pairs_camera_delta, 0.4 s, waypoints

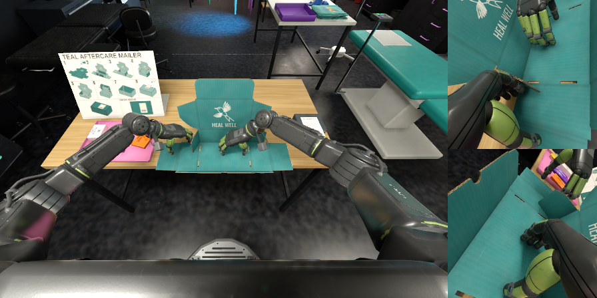R 42 17 742, -1 57 82, -100 -3 1, 77, tips 15 0 125, 21 92 125, 4 93 126, -13 93 122, -28 95 107. L -182 -9 719, 0 58 82, -79 50 -35, 75, tips 16 -1 124, 21 -91 125, 4 -92 125, -13 -93 122, -28 -94 107. Base. Head 0 54. Camera 1430, 0 -58 -81

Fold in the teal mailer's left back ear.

R: position x=+2 y=+5 z=+4 rotation rx=-0.3 ry=+0.2 rz=-0.3 grip=-15 thumb thumb_x=-1 thumb_y=+6 thumb_z=+0 index index_x=-1 index_y=+0 index_z=+0 middle middle_x=+0 middle_y=-3 middle_z=+1 ring ring_x=+0 ring_y=+1 ring_z=+0 little little_x=+0 little_y=-1 little_z=+1 | L: position x=+50 y=+7 z=-7 rotation rx=-0.5 ry=-6.5 rz=-9.2 grip=+1 index index_x=+1 index_y=-1 index_z=+0 middle middle_x=+0 middle_y=+0 middle_z=+0 ring ring_x=+0 ring_y=+0 ring_z=+0 little little_x=+0 little_y=+0 little_z=+1 | base forward=+0 left=+0 turn_left=+0.0 | head pan=+0.1 tilt=+0.0
